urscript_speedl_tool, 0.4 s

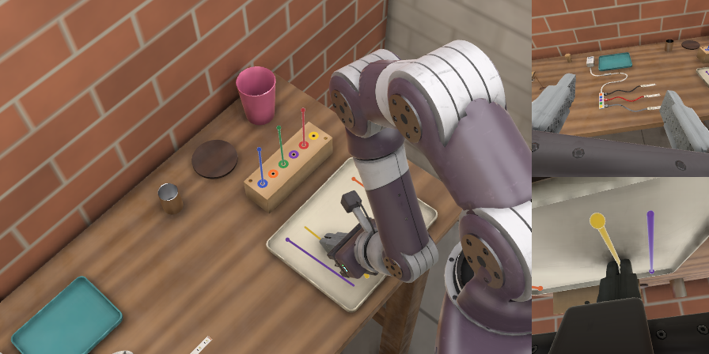R 23 1075 567, -49 72 49, -70 0 -71, 2. L -62 797 88, -64 29 71, 77 27 59, 94. Camera 1098, -7 83 55, 100 8 0

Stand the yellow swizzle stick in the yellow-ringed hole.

speedl(in_tool([-0.088, -0.022, -0.059, 0.00, -0.01, -0.75]), a=5) # right
rq_move(254) # right
speedl(in_tool([0.000, 0.000, 0.000, 0.00, 0.00, 0.00]), a=5) # left
rq_move(0) # left
